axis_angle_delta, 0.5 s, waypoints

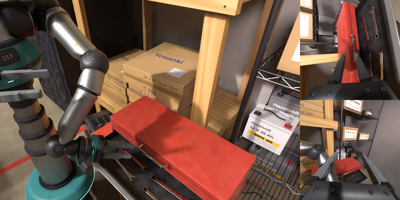R 383 -9 1144, 53 84 -7, 85 -53 2, 80. L 452 162 821, 44 79 -43, -1 -48 -88, 30. Camera 828 -111 1376, -57 57 -59, 72 70 -1

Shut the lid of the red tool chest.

right position: 0.0 0.0 0.0
left position: -1.0 -2.1 2.8; rotation: 0.21 -0.93 0.31 0.8
